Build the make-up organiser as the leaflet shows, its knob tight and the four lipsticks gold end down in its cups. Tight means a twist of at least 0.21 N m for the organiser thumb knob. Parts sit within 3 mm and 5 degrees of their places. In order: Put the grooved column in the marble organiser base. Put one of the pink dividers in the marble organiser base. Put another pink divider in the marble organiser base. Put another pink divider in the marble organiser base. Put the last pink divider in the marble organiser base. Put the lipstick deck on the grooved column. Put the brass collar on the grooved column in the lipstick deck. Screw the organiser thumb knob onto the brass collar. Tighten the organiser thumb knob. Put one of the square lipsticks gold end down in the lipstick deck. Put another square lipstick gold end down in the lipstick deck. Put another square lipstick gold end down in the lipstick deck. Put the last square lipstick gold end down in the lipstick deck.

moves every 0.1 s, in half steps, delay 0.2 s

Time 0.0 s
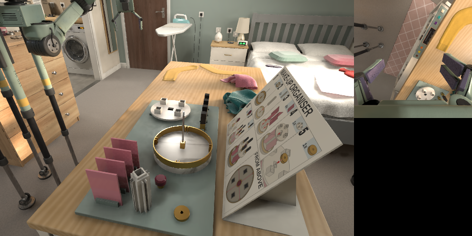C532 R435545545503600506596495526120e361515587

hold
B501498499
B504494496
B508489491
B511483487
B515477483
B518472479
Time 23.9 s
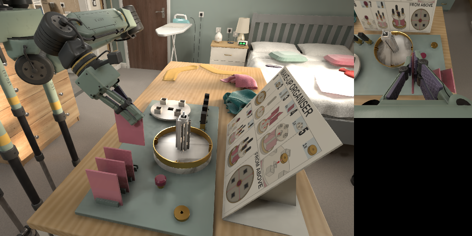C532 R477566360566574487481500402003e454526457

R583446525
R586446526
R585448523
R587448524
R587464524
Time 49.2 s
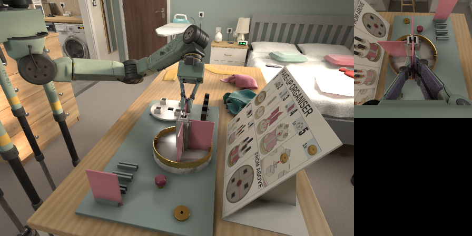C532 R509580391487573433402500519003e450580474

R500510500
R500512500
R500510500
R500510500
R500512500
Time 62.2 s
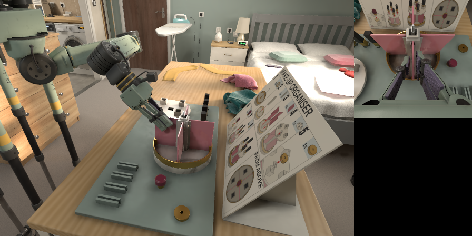C532 R493586380567573487481500402013e450549478

R500438500
R501424503502500501533
R496430524503500510500
R492444548504500518500
R488486570503500527500
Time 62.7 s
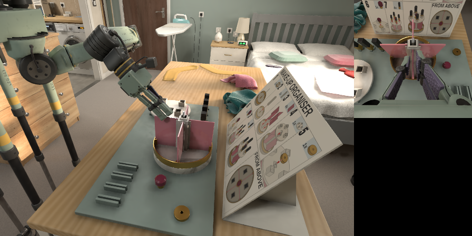C532 R493574380567574488481500402013e449543477

R487528580506502532500
R485552586508502532500
R483556585506500532500
R484556583506500532500
R483556585508500532500
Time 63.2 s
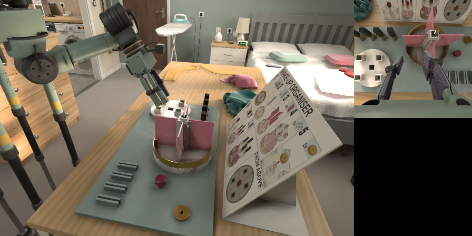C532 R490573398547588491480501402046e441545488

R483556585508500532500e460518537
R484554583508500532500e456496535
R484550581508500532500
R485548579507502530500e467496522
R487540561505502523500e474482514
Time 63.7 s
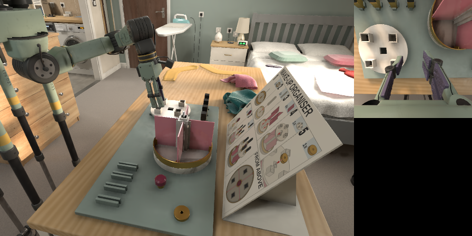C532 R485588421519598496480500402046e429551499

R491528544505500517500e482482510
R496514524503500510500e492490504
Re497498501
hold
hold
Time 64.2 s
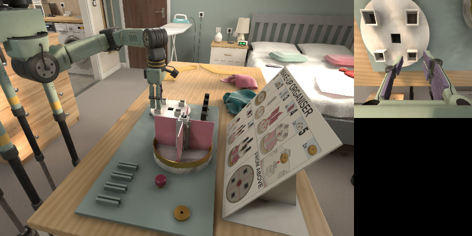C532 R482598436500600500479500402046e423549503

R500514500
R500532500500498500490
R500538500
R500530500
R500518500
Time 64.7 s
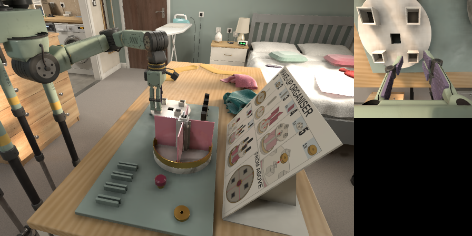C532 R482601436499600500479500402045e423550503

R500506500
hold
hold
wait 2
R500500500500500500464
hold
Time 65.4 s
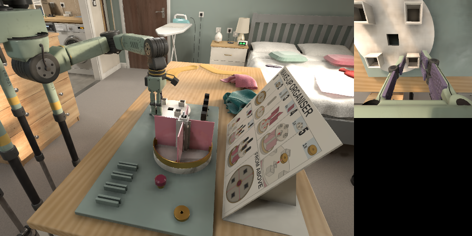C532 R482605436500600500479500402036e423552503

hold
hold
hold
hold
R500488500
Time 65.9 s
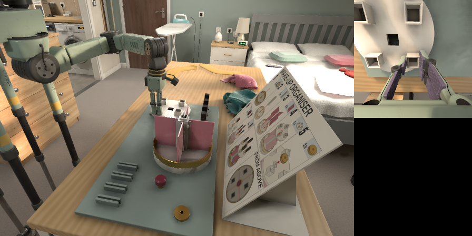C532 R482605436500600500479500402027e423552503

R501470498
R502442494
R501418490
R503406478e512432479
R507406462e518416468
